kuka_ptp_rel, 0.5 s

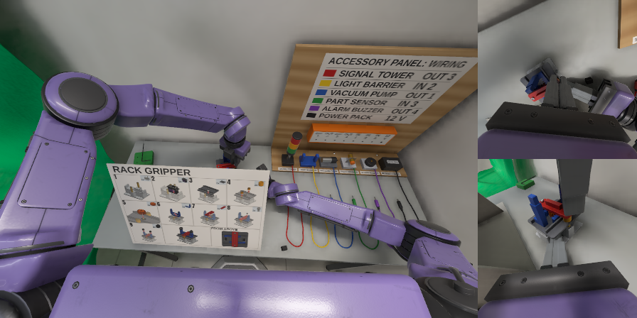R joints 33 44 103 107 -161 -14 -147, 453 15 870, 47 77 -42, 85 -52 0, 0. L joints 106 9 50 86 95 65 16, 499 24 925, 0 0 -100, -52 -86 0, 6. Torso joints 836. Base. Head 1 58. Camera 119 2 1538, 54 1 -84, 3 -100 0

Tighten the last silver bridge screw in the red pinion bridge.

R: GRIP(0.4)
L: PTP_REL {A1 -0.39, A2 0.17, A3 1.02, A4 1.38, A5 -1.89, A6 0.39, A7 -55.48}
L: GRIP(0.3)
